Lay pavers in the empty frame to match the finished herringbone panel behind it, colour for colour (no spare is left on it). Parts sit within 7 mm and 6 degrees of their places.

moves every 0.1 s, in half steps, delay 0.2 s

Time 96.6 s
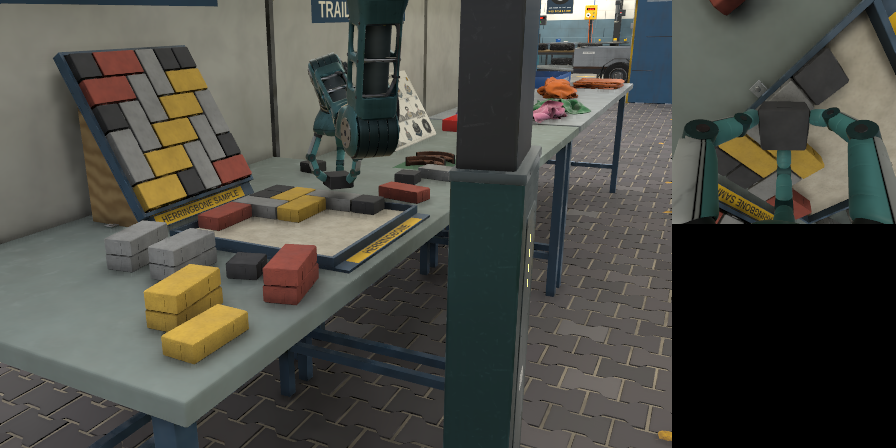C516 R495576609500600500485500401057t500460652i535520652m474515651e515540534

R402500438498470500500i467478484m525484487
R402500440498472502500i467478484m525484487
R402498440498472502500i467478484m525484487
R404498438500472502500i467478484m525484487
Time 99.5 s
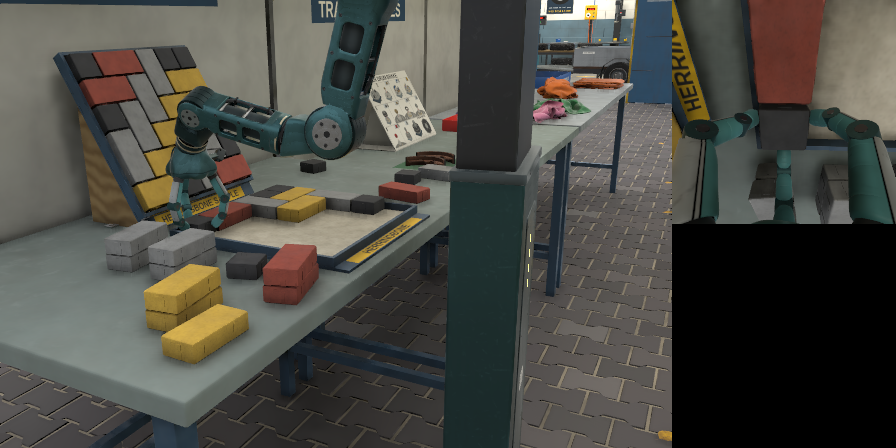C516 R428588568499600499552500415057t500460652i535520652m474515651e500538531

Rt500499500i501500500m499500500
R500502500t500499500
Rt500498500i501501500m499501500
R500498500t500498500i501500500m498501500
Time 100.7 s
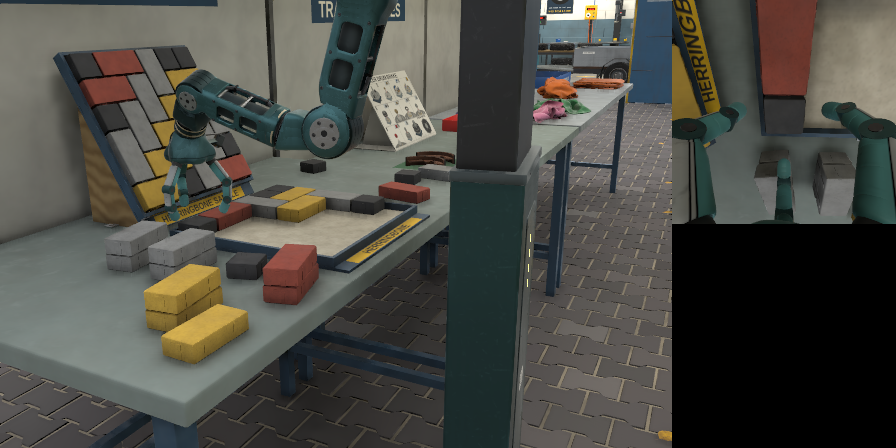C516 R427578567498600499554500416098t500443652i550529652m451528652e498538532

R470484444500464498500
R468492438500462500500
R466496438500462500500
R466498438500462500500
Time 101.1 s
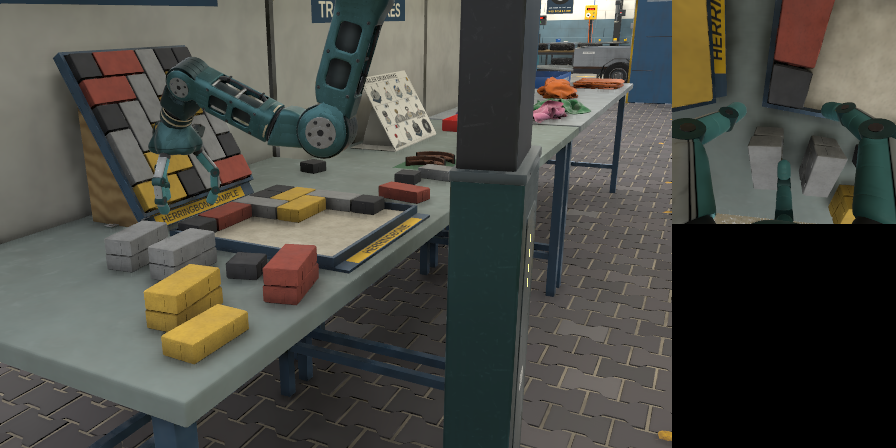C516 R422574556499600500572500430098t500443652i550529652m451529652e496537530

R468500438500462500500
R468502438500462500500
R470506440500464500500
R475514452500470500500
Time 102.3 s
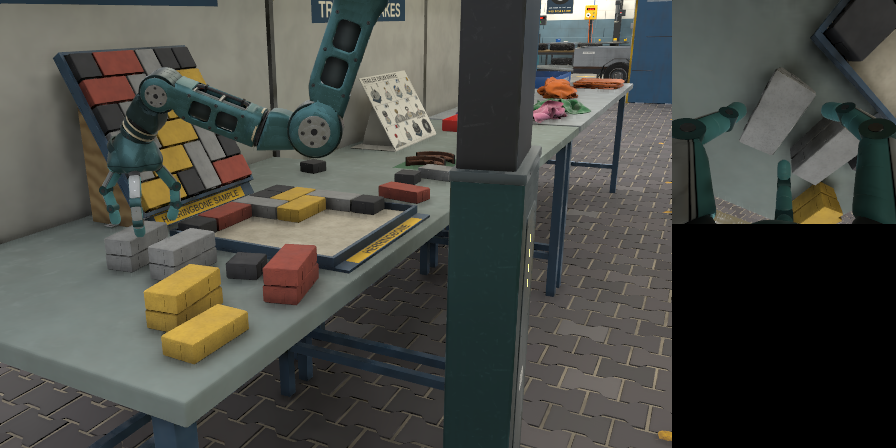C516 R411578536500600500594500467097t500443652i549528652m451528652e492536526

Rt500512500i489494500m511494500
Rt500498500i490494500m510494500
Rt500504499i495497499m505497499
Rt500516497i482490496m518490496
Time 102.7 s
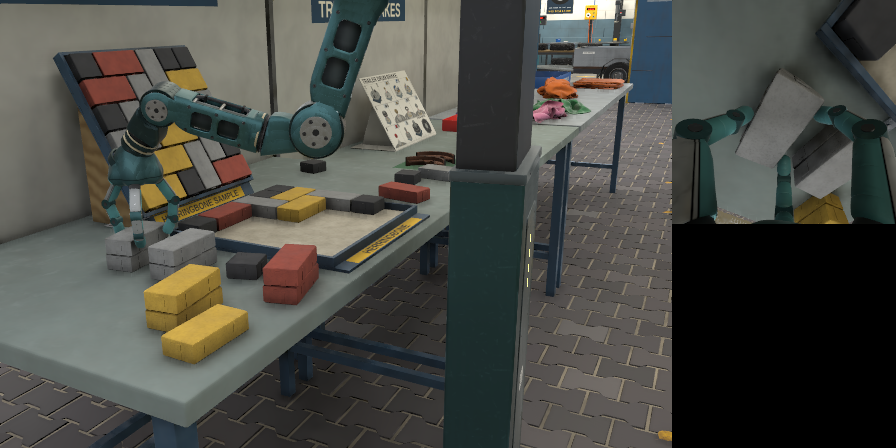C516 R411583536500600499594500466078t500451653i540523653m460523653e493536526

Rt500530493i473484490m527484490
Rt500533492i470482488m530482488
Rt500533491i474484489m527483489
Rt500532492i476485490m523485490
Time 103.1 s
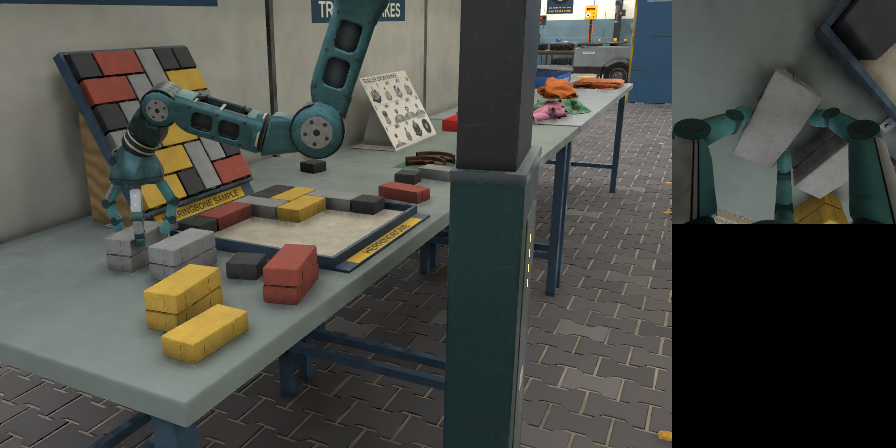C516 R411583536500600500594500466067t500450652i533519651m467519651e493536526

Ri473485488m527485488
R498492502
R498484502
R498480500i476486489m522487490
R502480500500502500500
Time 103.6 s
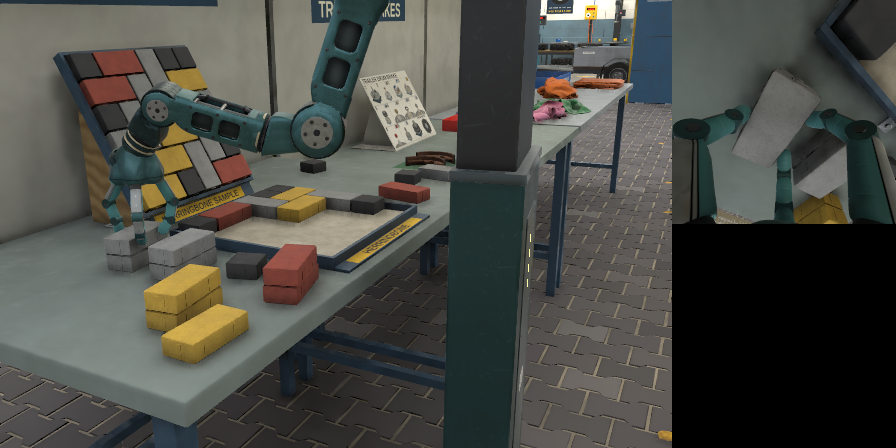C516 R411582536500600500594500466063t500448652i530517650m471517650e492536526

R511472507502510500500
R519468517502520502500i478486490m521487490
R530474524500532502500i479486490m521487490
R536484528500538500500i479486490m520486490
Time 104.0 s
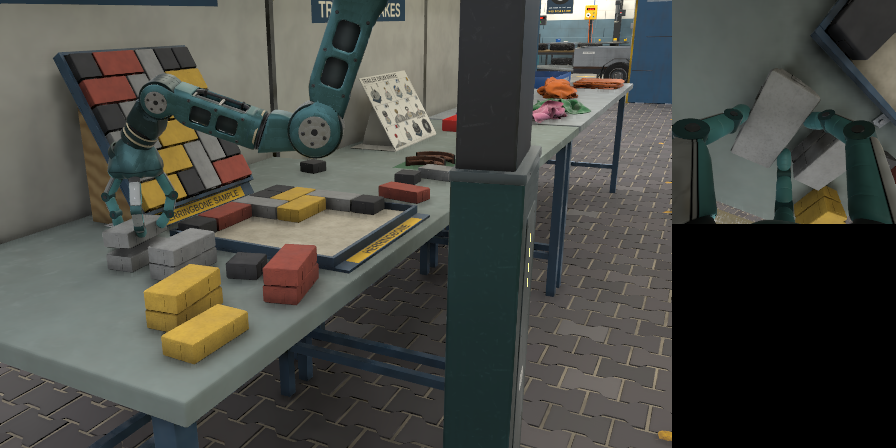C516 R412578537500600500592500462063t500448652i529517650m471517650e493536526

R538490530500540500500i479485490m520486490
R538494530500540500500i479485490m520486490
R538496530500540500500i479485490m520486490
R538498530502540500500i480485490m520485490
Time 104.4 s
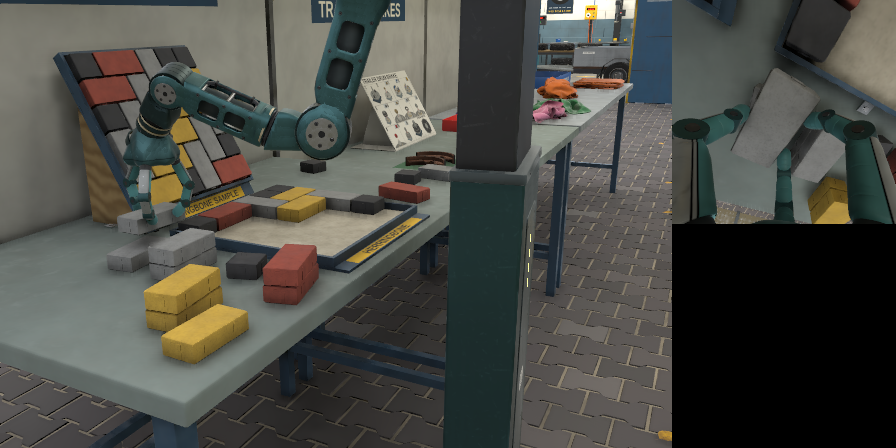C516 R419575543499600500579500439063t500448652i529517650m471517650e497537527

R538496530502540500500i480484490m520485490
R540496529500540500500i480484490m519485490
R538496530500538500500i480484490m519485491
R538498532500540498500i480483490m519484491
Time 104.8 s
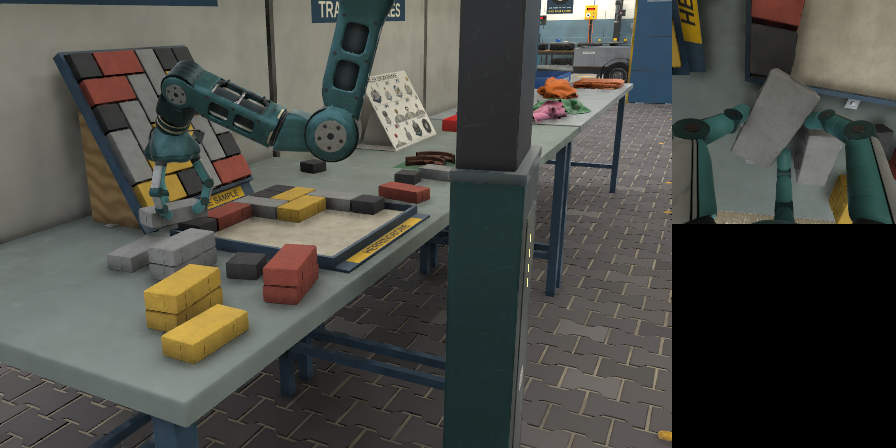C516 R427575549499600500559500419063t500448652i529517650m471517650e500538527

R538498532502540498500i480483490m519484491
R538498530502540500500i481483490m519484491
R538496530502540500500i481483490m519484491
R538496530500540500500i481482490m518483491
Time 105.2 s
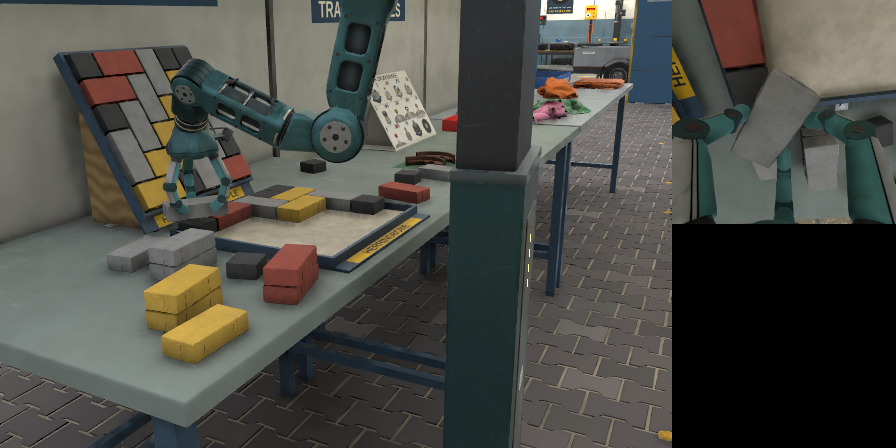C516 R435575555500600500534500406063t500448652i529517650m471517650e503539528

R538496530500540500500i481482490m518483491
R538496530500538500500i481482490m518483491
R538496530502538498500i481482490m518483491
R538498530502540498500i482482490m517483491
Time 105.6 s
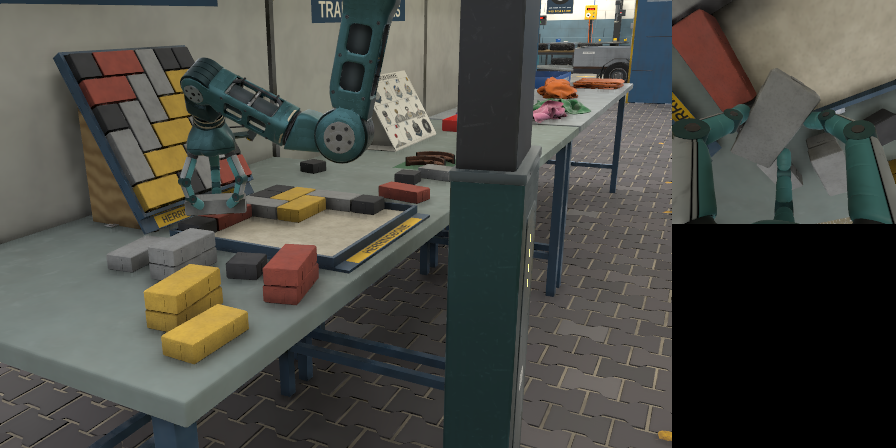C516 R442575561499600500505500400063t500448652i529517650m471517650e504539529

R538498530500540500500i482482490m517483491
R538498530500540500500i482482490m517483491
R538500530500540500500i482482490m517483491
R536506530502538498500t500534491i482482490m517483491
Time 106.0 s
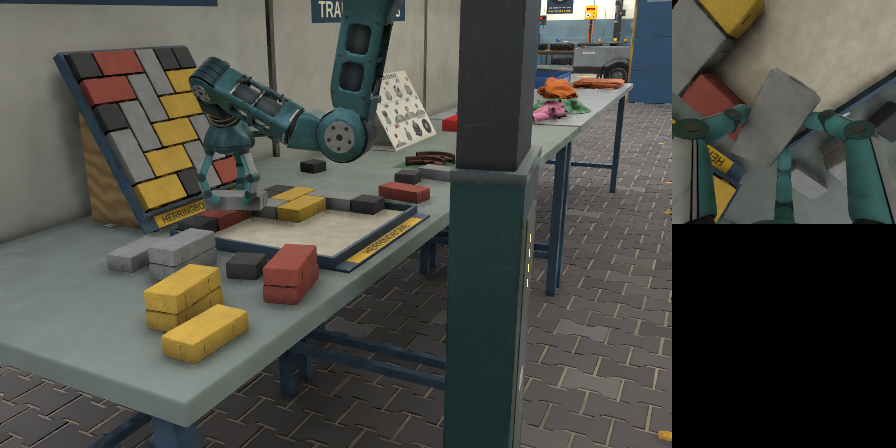C516 R450575567499600500477499403063t500448652i529517650m471517650e505539530

R532514524502532498500i483482491m516483492
R523518517502524500500i483481491m516483492
R512514507500512500500i483481491m516483492
Ri483481491m516483492
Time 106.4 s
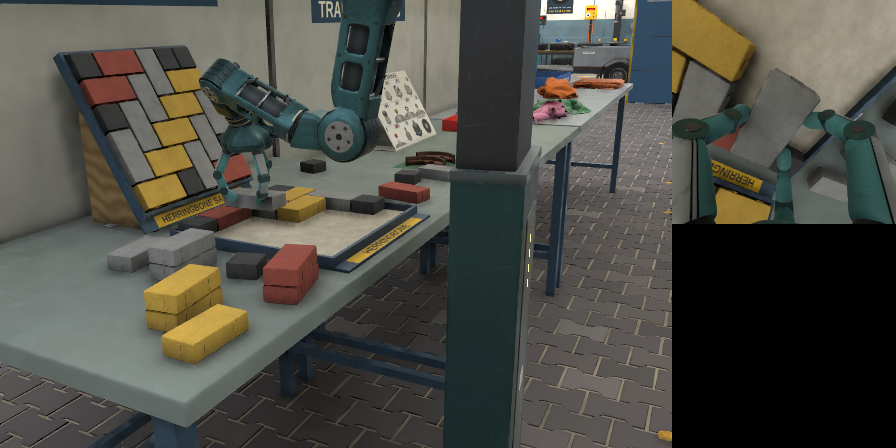C516 R457577573500600500454500411063t500448652i529517650m471517650e506539530

Ri483481491m516483492
Ri483481491m515483492
R500500500502500500500i484481491m515482492
R500516500504500498500i484481491m515482492
R500532500506500498500i484481491m515482492
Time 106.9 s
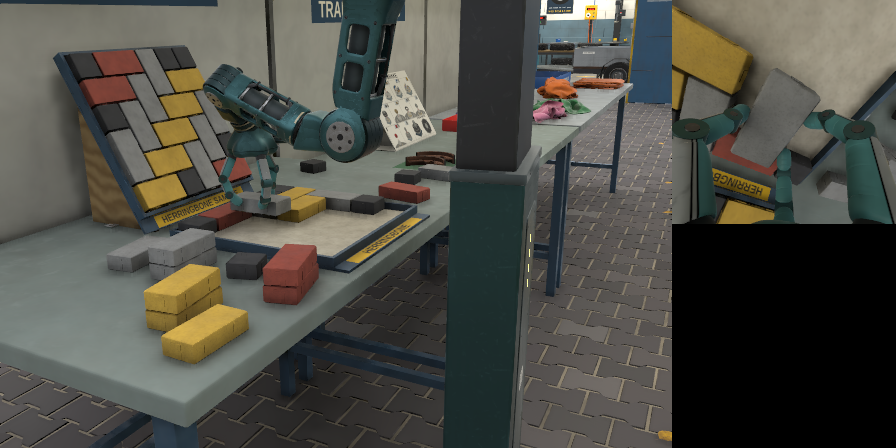C516 R458579574500600500451500413063t500448652i529517650m471517650e507539530

R500536500i484481491m515482492
R500530500i484481491m514482492
R498522500i485481491m514482492
R496514502i485480491m514482492
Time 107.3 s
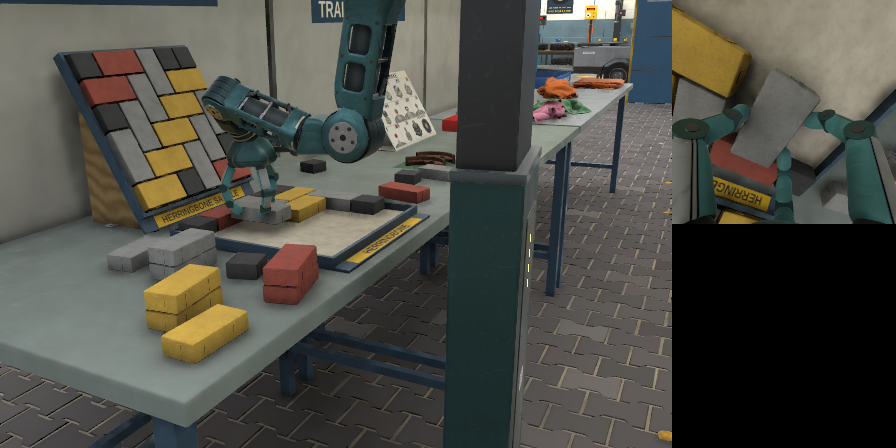C516 R458585574501600502451502413063t500448652i529517650m471517650e508539530

Ri485480491m514482492
Ri485480491m514482492
Ri485480491m513482492
Ri485480492m513482493
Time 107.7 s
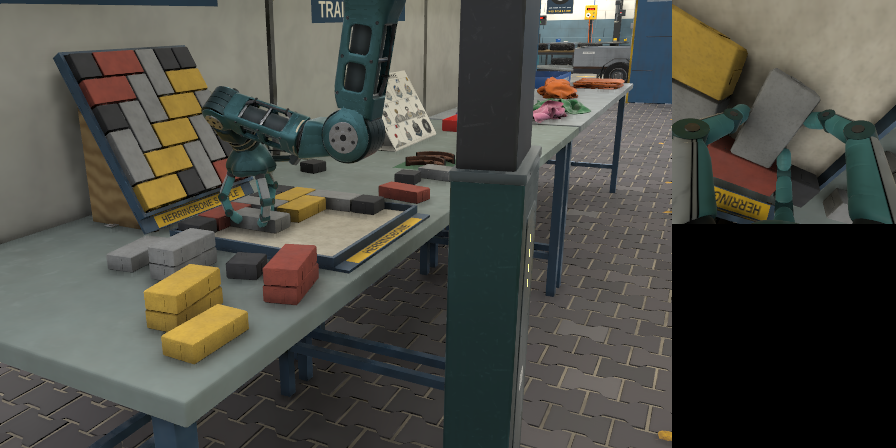C516 R457588574501600502451502413063t500448652i529517650m471517650e508539530

R500500500t500526495i487489495m512489496
R500502500t500509499i496495499m504495499
R500502500t500499500i501500500m499500500
R500500498t500499500
R500500498502500500500t500499500i502501500m498501500
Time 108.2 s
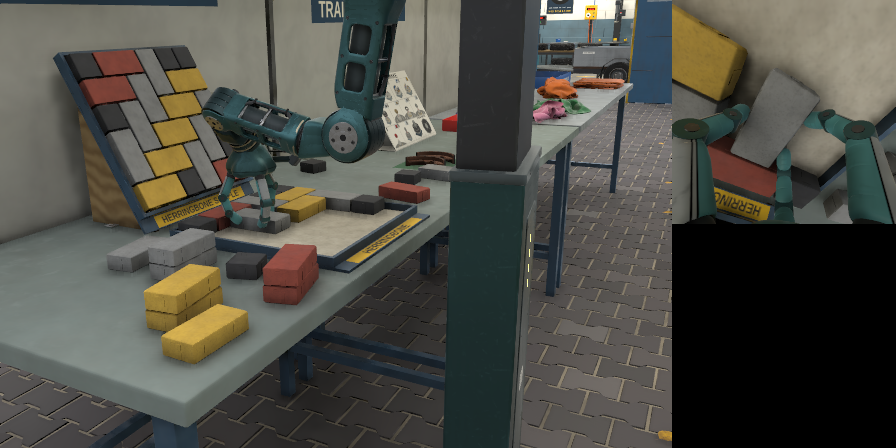C516 R457588574501600502451502413065t500446652i530517651m470517651e508539530

R500498498506500496500t500499500i502501500m498501500
R498496496512500493500t500496500i507504500m493504500
R498492496519500489500t500490500i520511501m480511501
R498490496521498489500t500490500i517510501m483510501
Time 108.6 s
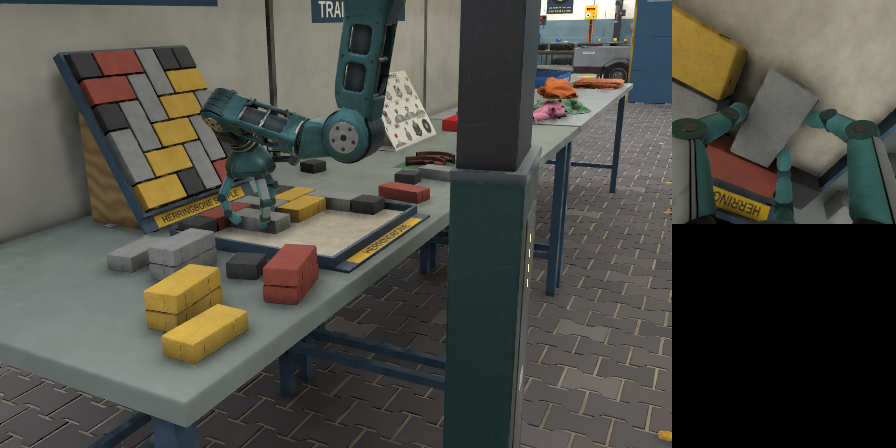C516 R457588574503600507451507413072t500443652i533519651m468519651e507539529

R500492500519500489500t500496500i512507501m488507501
R505494508513500491500t500502500
R511498519508500495500t500505500
R516500529t500505500
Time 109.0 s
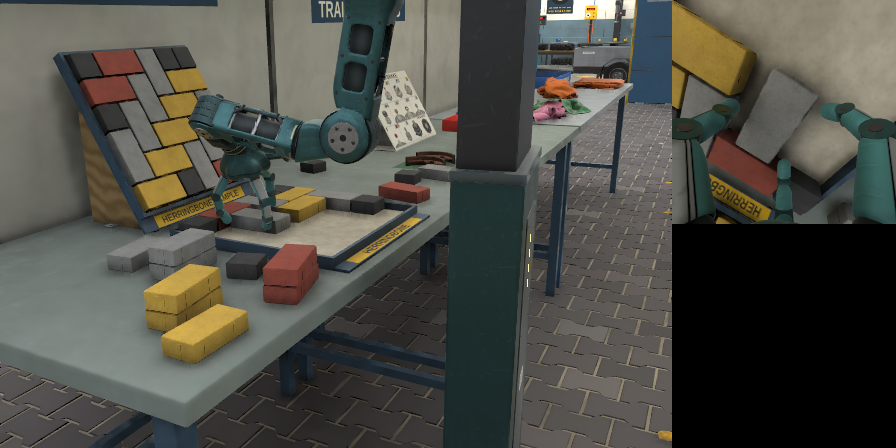C516 R457586574510597520452522415102t500436652i549528652m451528652e506539529

R520500533t500505500
R518500531t500504500
R514500523
R509500513
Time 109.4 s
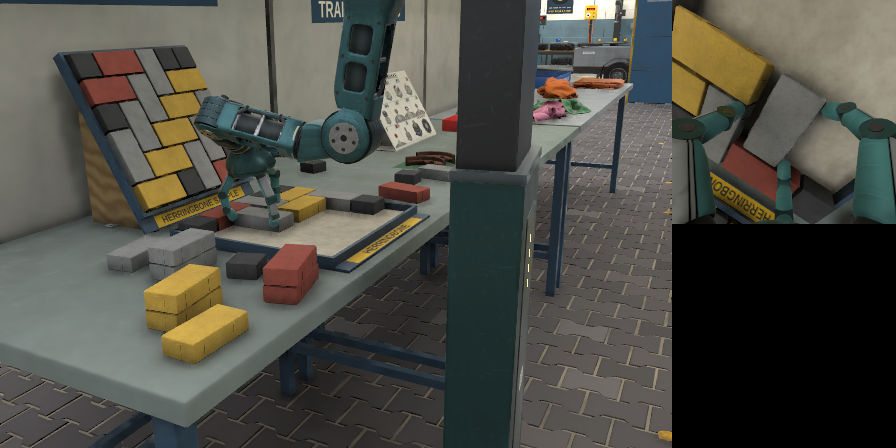C516 R461586580511597521452523415099t500442652i550529652m451529652e507539529

hold
Rm499500500
hold
hold
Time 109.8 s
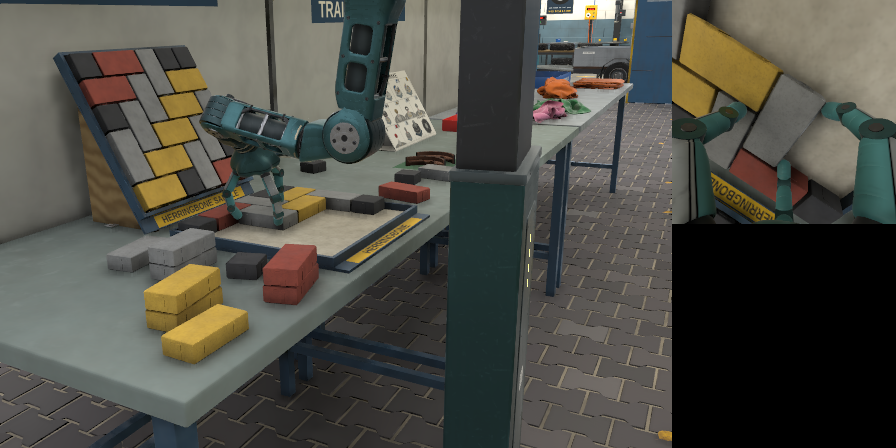C516 R462586582511597521453523415098t500443652i550529652m450529652e508539529

R498496496
R496488494
R496478494
R496470496500498500500
R489468491498490498500
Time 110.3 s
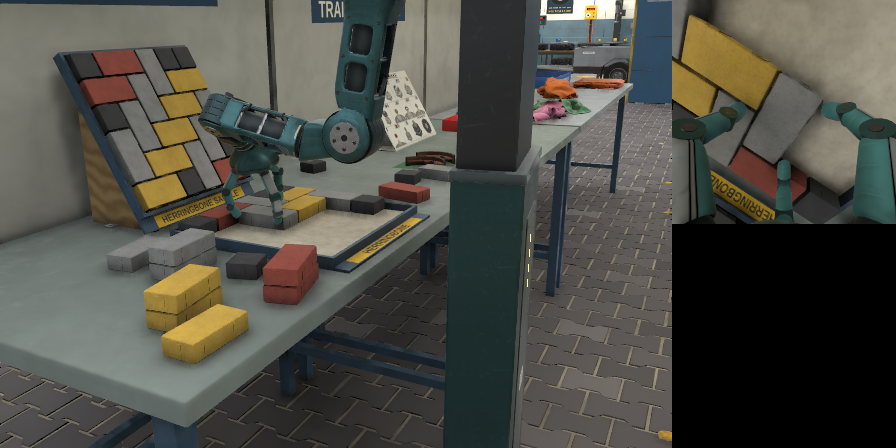C516 R461584581511597521452523415098t500443652i550529652m450529652e507539529

R479470481496480496500
R468478472494470496500
R464486466492464497500
R462492464492462497500
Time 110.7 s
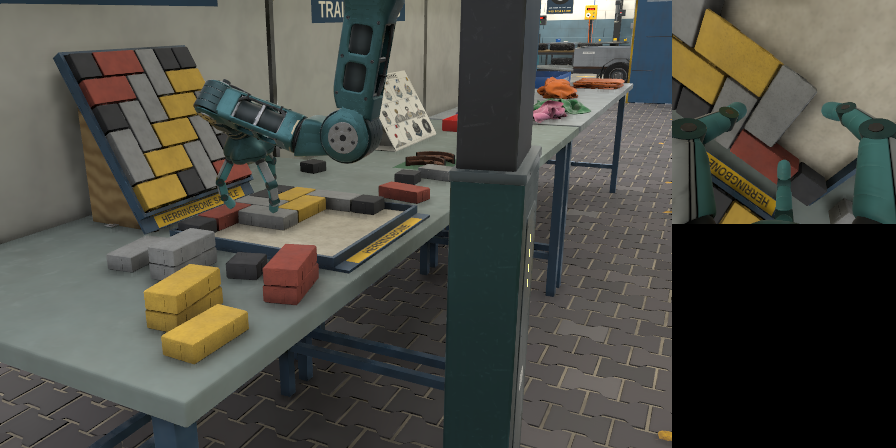C516 R457578578510598520464522409098t500443652i550529652m450529652e506539529

R460496465492462495500
R460498465492462497500
R460500465490462497500
R462502464490462497500
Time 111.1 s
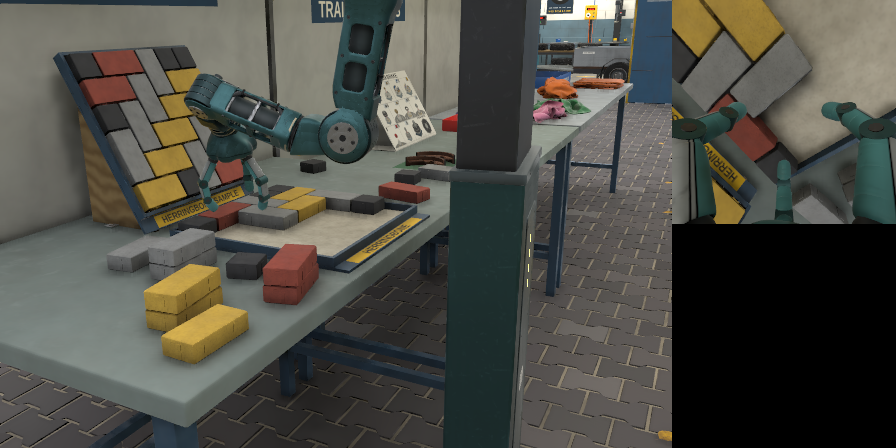C516 R449577570508598517490517402098t500443652i550529652m450529652e505539528

R460502465492462499500
R462506464492462499500
R460508465492462499500
R460508465492462499500
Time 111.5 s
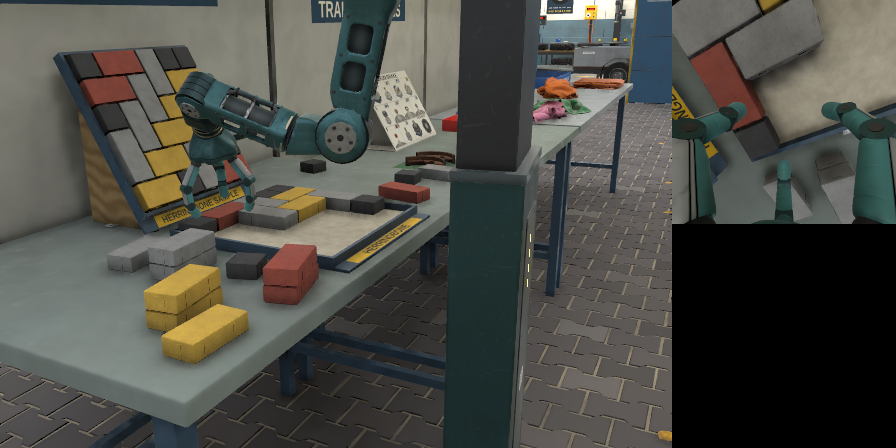C516 R441578563507599513517511402098t500443652i550529652m450529652e503539527

R460506465494460498500
R462504464494460500500
R462504464492462501500
R462502464492462501500
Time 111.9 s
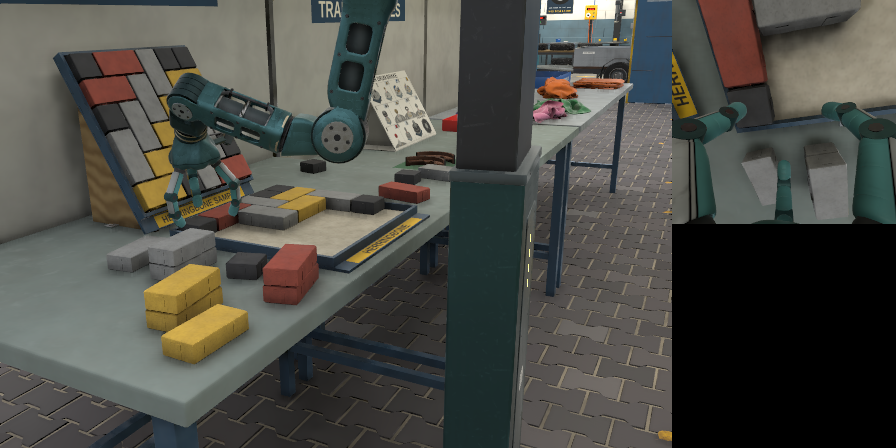C516 R433579555505599510544507411098t500443652i550529652m450529652e501539527

R460502465494462500500
R460502465494462500500
R460502465492460501500
R462502464492460503500
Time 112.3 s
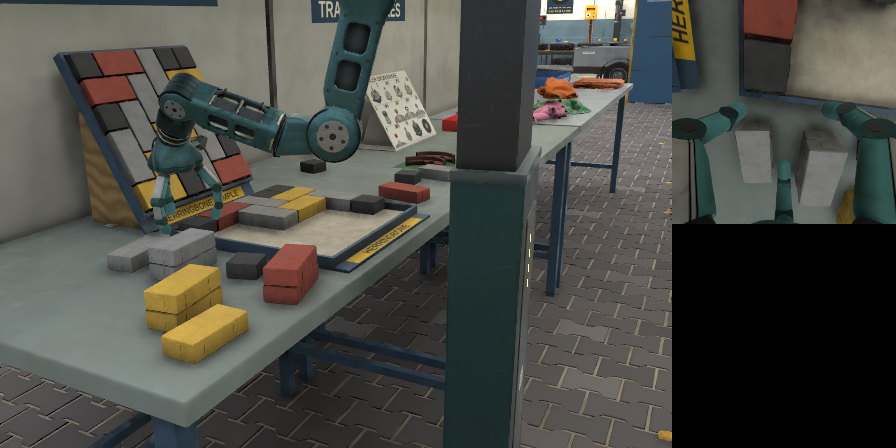C516 R424580548503600506567503426098t500443652i550529652m450529652e498538526

R462502464494462502500
R461508462494462502500
R462512464494462502500
R468520472494470502500
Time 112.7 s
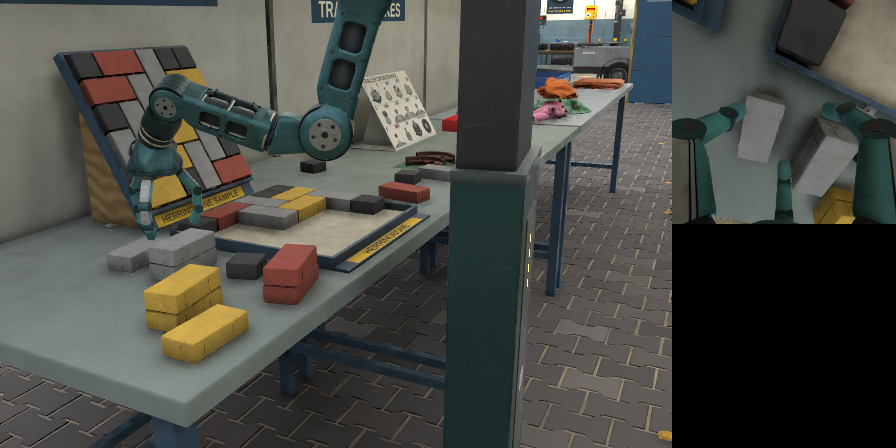C516 R416581540501600503585500447098t500443652i550529652m450529652e495537526

R477522479496478502500
R489518489498488502500
R496506496
hold
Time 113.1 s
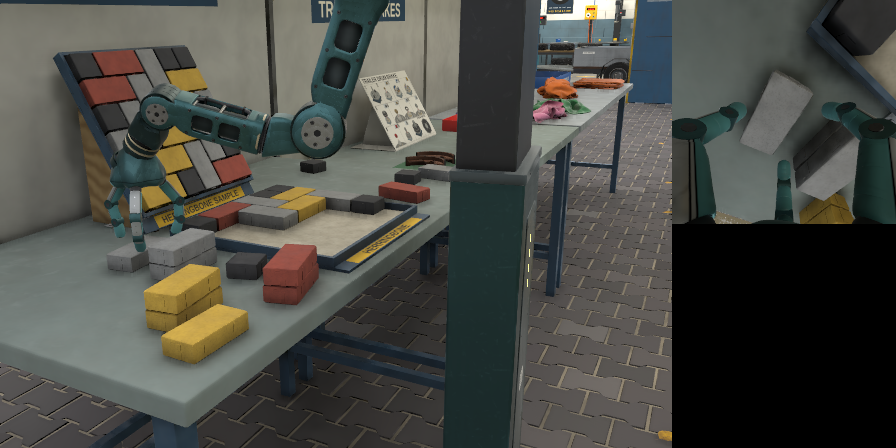C516 R411584536500600500593500462098t500443652i550529652m450529652e493536526

hold
hold
R500522500t500502500i497498500m503498500
R500542500t500508500i492496500m508496500
R500536500t500511500i489494500m511494500
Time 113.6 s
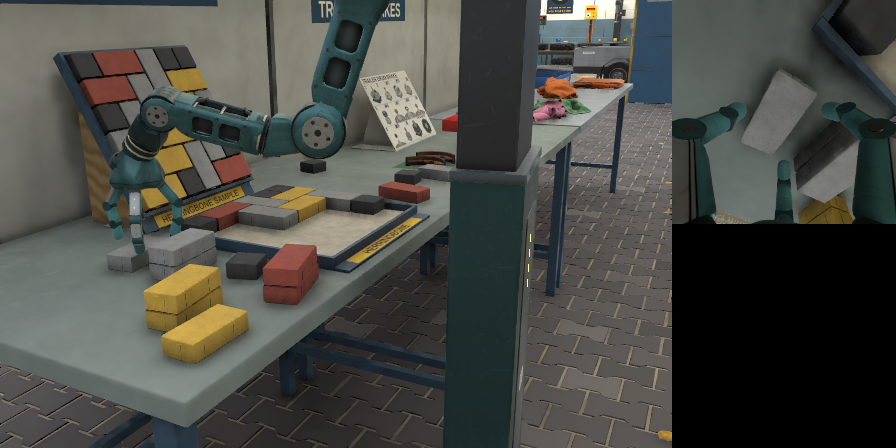C516 R411585536499600500593501462098t500443652i550529652m450529652e493537526

Rt500511500i489494500m511494500
Rt500503500i490494500m510494500
Rt500504499i495497499m505497499
Rt500516497i483490496m517490496
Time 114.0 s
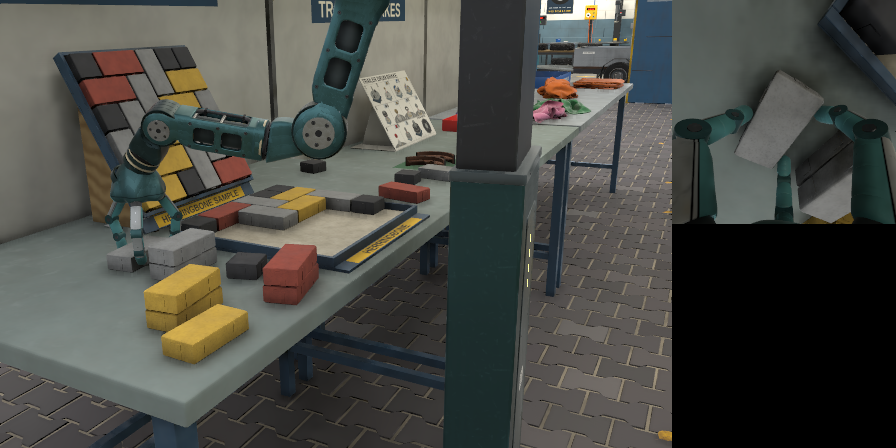C516 R411590536500600500593500462078t500451653i540523652m460523652e493537526

Rt500528493i472483490m528484490
Rt500532491i469481487m531482487
Ri473484489m528483488
Rt500532492i477485490m523485490
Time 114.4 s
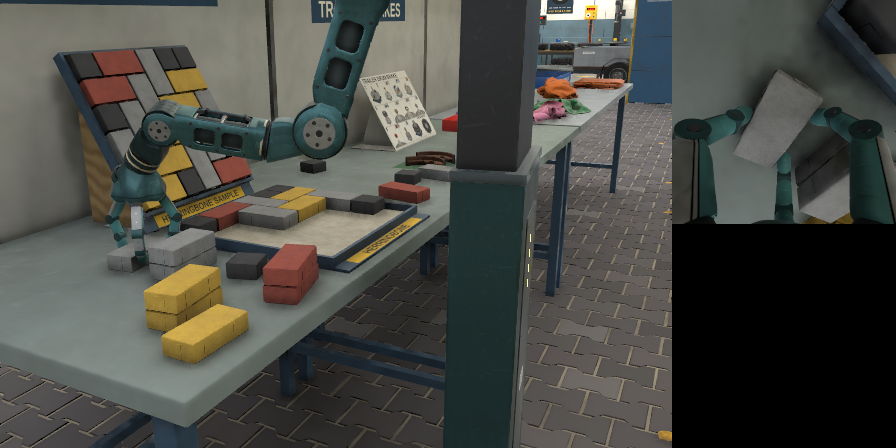C516 R411590535500600500593500462068t500450652i533519651m466520652e494537526

Ri479485491m520486492
R500490500i479485491m519485492
R498484500i480484491m519485492
R498480500i480483491m519484492
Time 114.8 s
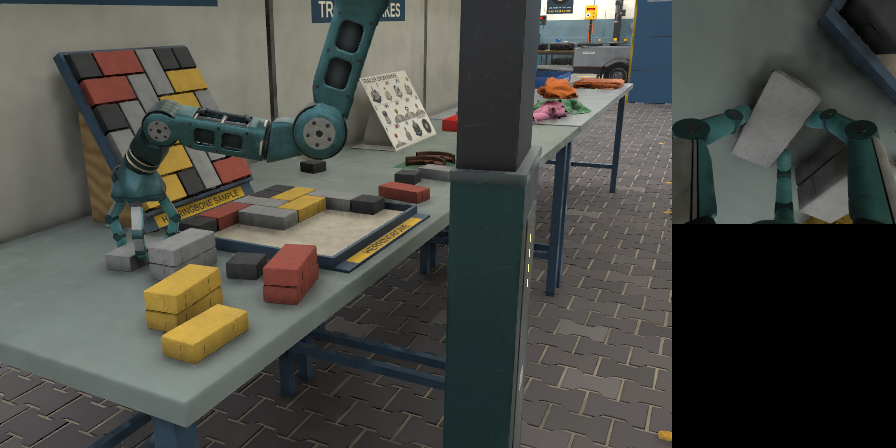C516 R411590535500600500593500462065t500449652i531518651m469518651e494537526

R502478502500502500500i481483491m518483492
R517462509500510500500i481482491m518483492
R533446518500518500500i481481491m518482491
R552438529500528500500i482481491m517482491
